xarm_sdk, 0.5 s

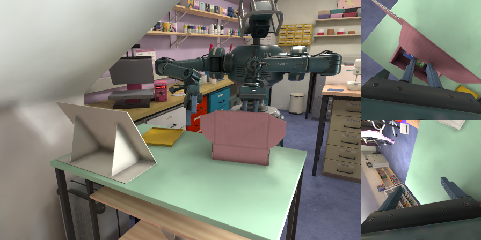R 592 -200 207, 67 18 -72, -61 -41 -68, 100. L 465 20 196, 13 0 -99, 39 -92 5, 30. Base. Camera 1531 104 484, -90 -34 -28, -34 94 -2
right.set_servo_cartesian([592.1, -199.9, 206.5, -136.7, -9.5, -64.9])
right.set_gripper_position(769)
left.set_servo_cartesian([465.4, 19.6, 196.3, 177.2, -7.2, 23.4])
left.set_gripper_position(234)
base.move(0.0, 0.0, 0.0)

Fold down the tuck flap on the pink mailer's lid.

right.set_servo_cartesian([592.0, -199.8, 206.9, -136.7, -9.5, -64.9])
left.set_servo_cartesian([460.1, 48.5, 275.0, 172.1, -9.5, 29.0])
left.set_gripper_position(544)
base.move(0.0, -0.1, 0.0)
